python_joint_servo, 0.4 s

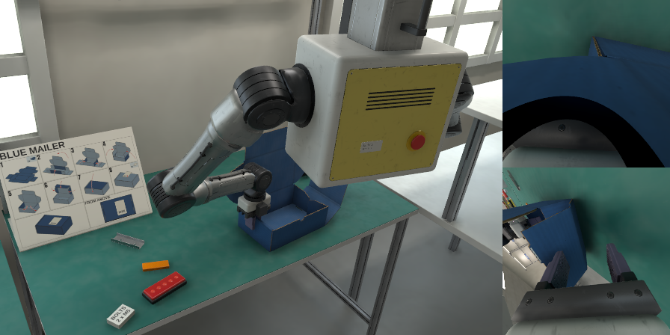R joints 44 44 -81 67 124 -62 -22, 453 -257 890, -23 71 -67, 20 -64 -74, 62. L joints 27 29 -74 101 34 -82 85, 337 103 853, 0 0 -100, 30 -95 0, 9. Torso joints 542. Base. Camera -767 589 1733, 80 -34 -49, -35 -93 7
right.servo_j([0.774, 0.776, -1.421, 1.174, 2.161, -1.077, -0.377])
right.gripper.move(0.062)
left.servo_j([0.463, 0.511, -1.292, 1.760, 0.592, -1.423, 1.491])
left.gripper.move(0.009)
torso.move(0.542)
base.move(0.000, 0.000, 0.000)

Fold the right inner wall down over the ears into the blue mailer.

right.servo_j([0.768, 0.753, -1.444, 1.253, 2.156, -1.005, -0.315])
right.gripper.move(0.071)
left.servo_j([0.466, 0.513, -1.289, 1.754, 0.595, -1.420, 1.485])
left.gripper.move(0.000)
